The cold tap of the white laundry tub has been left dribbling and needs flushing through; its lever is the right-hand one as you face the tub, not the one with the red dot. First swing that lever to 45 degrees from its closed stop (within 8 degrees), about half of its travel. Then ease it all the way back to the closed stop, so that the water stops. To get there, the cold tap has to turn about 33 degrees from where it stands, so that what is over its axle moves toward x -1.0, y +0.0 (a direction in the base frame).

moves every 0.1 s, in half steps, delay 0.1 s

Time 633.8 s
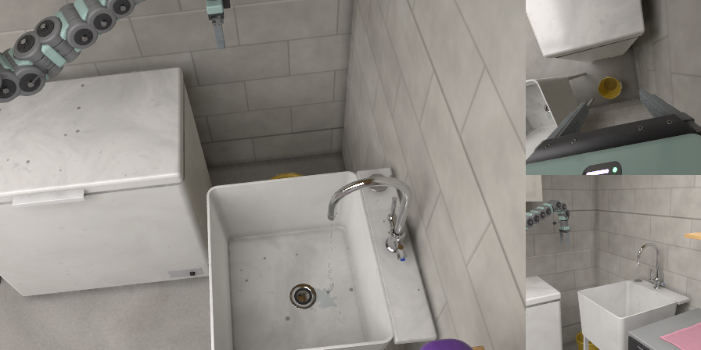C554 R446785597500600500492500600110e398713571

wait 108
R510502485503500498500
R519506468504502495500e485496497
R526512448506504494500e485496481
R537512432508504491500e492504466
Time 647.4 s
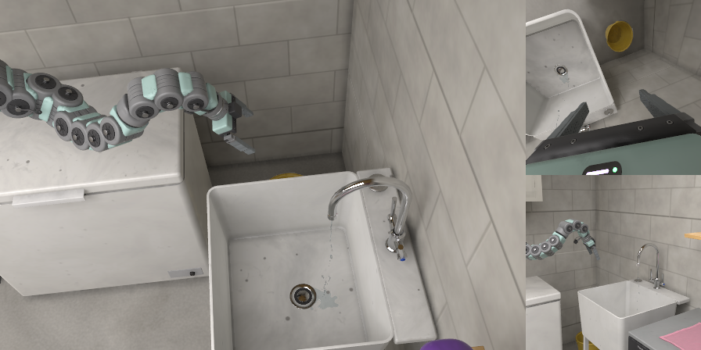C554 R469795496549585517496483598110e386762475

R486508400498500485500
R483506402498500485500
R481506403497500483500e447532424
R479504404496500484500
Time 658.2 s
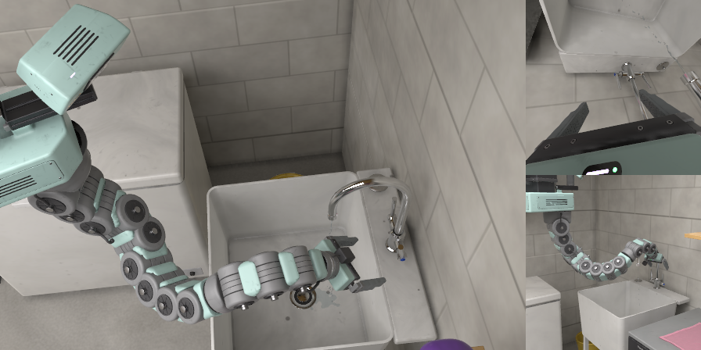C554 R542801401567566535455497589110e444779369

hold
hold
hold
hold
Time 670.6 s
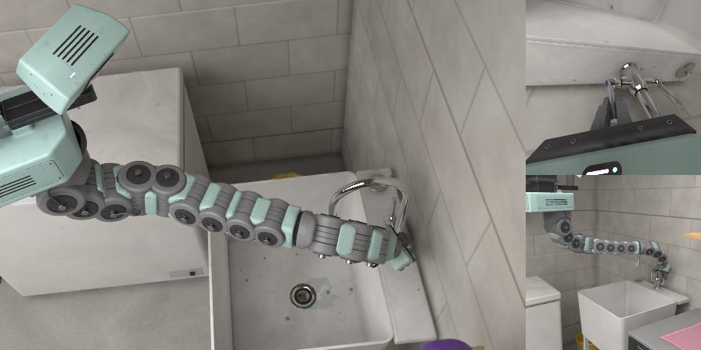C554 R575834424548581534455489589013e487764410

R504500502505500504520
hold
hold
hold
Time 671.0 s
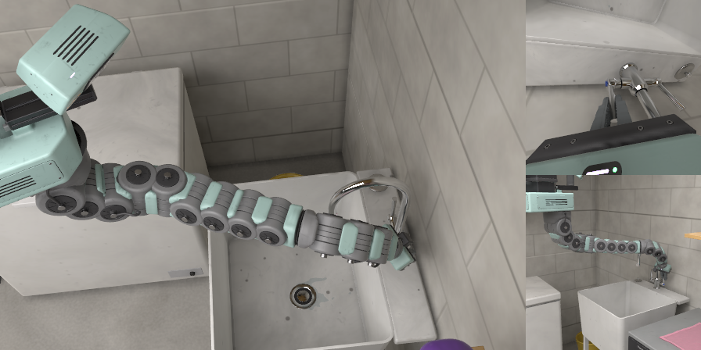C554 R575834424547581534455489589013e487763409

hold
hold
hold
R497502502
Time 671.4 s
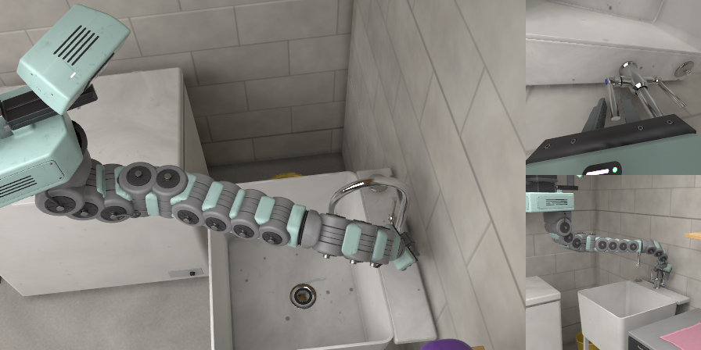C554 R576834424546581535456487589033e488761408

R497500499500500500500
R489492493501502497500
R478480485501502495511
R463466473501500490500
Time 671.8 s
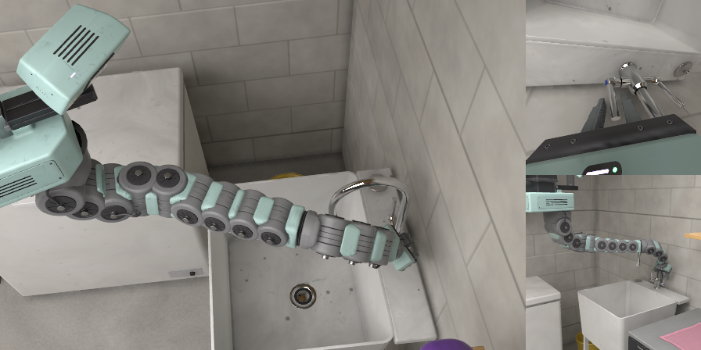C554 R574833423547581535456487589033e484765409

R458452462501500486533
R447444459500500484500
R444438458500498484540
R446440462503498485540e421528407
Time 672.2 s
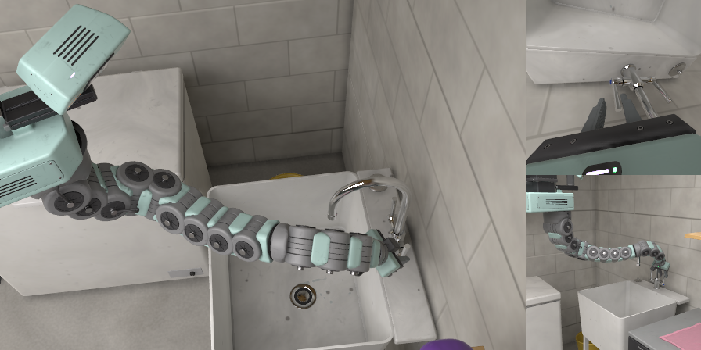C554 R564822415556575535456491589033e467774398

R449444467503498485540e431532396
R451454471504496486540e439530406
R456456472505496488540e451522422
R465464476504498491540
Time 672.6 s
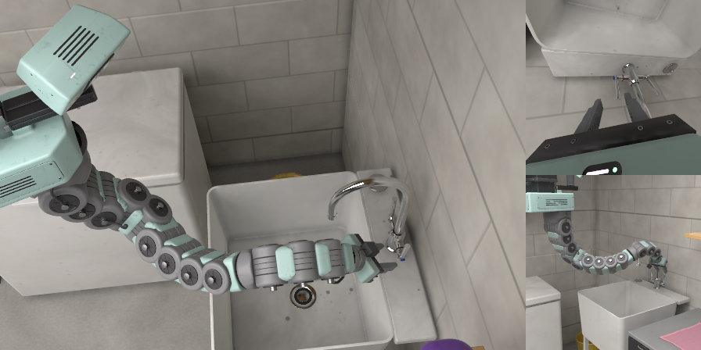C554 R553811408563569535455496589057e454779380

R477476483502498492540
R490486494502498496540e491512480
hold
hold
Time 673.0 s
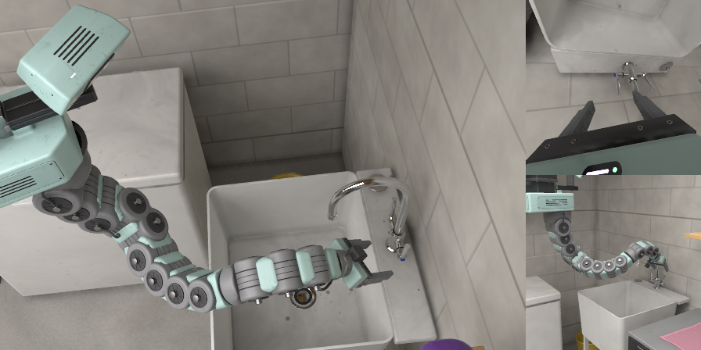C554 R549807405566566537454497589092e450781375

R497502499500500500500
R499500498
hold
hold
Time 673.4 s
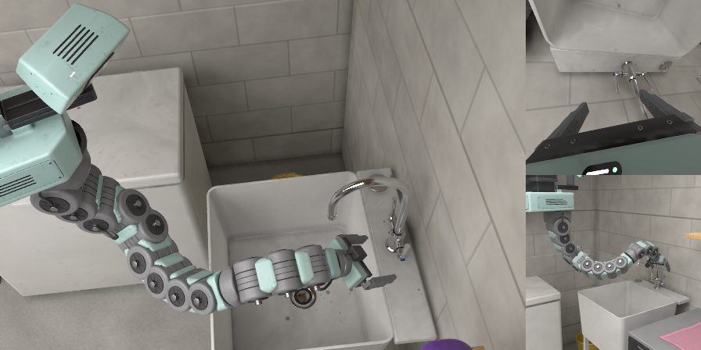C554 R549807405566566537454497589110e450781375

hold
hold
hold
hold
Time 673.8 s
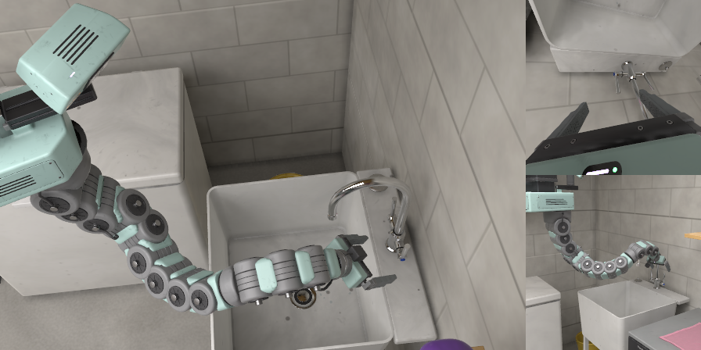C554 R549807405566566537454497589110e450781375

hold
hold
hold
hold
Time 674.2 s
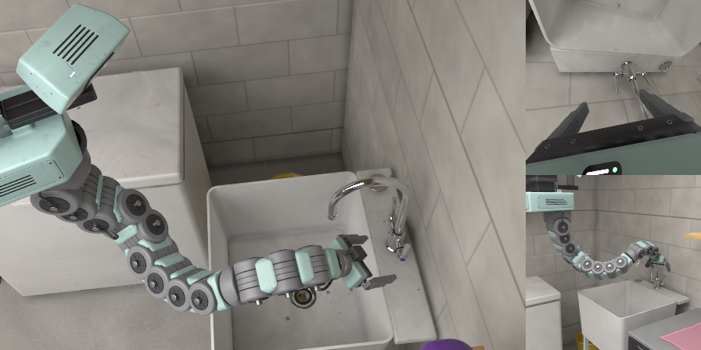C554 R549807405566566537454497589110e450781375

hold
hold
hold
hold
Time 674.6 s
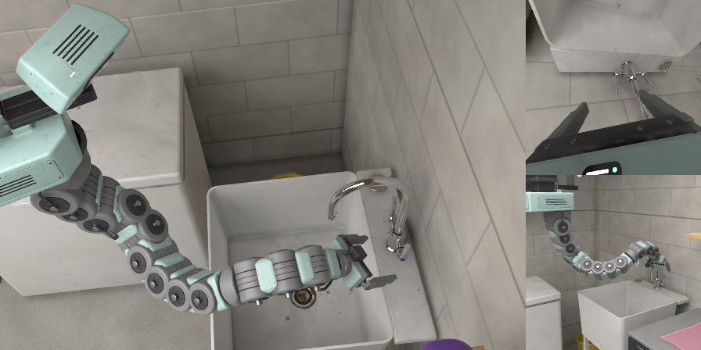C554 R549807405566566537454497589110e450781375

hold
hold
hold
hold
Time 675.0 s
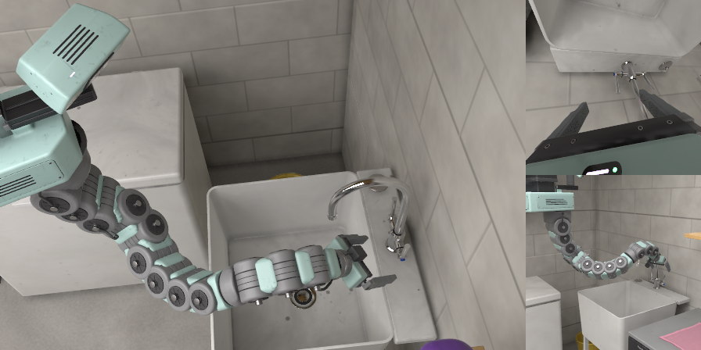C554 R549807405566566537454497589110e450781375

done
